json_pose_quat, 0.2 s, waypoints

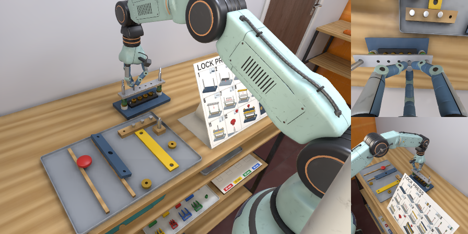R 659 42 122, -3 1 -100, 43 90 -1, 10, tips 0 -13 146, 12 6 146, -11 6 146. Base. Camera -29 428 612, 57 -52 -64, -61 -79 9
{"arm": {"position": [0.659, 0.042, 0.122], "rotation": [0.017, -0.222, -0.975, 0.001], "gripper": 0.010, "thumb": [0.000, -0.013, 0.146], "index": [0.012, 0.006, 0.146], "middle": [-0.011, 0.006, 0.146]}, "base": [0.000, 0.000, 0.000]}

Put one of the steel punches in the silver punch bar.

{"arm": {"position": [0.659, 0.042, 0.116], "rotation": [0.018, -0.223, -0.975, 0.001], "gripper": 0.000, "thumb": [0.000, -0.010, 0.145], "index": [0.007, 0.004, 0.144], "middle": [-0.005, 0.003, 0.144]}}
